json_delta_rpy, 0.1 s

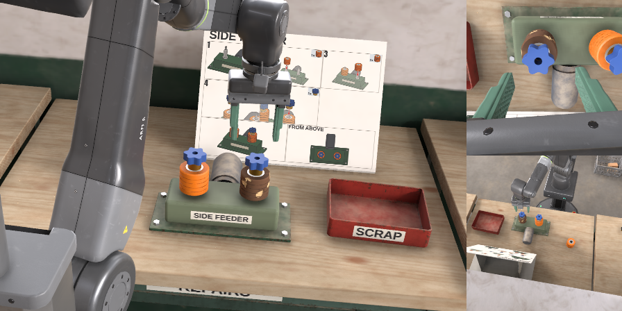R 520 -193 203, 0 0 -100, -16 99 0, 68. Base. Camera -588 -251 833, 85 7 -52, 12 -99 6

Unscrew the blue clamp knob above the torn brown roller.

{"arm": {"position": {"x": -1.3, "y": -2.6, "z": -6.6}, "rotation": {"roll": 0.0, "pitch": 0.0, "yaw": -2.0}}}
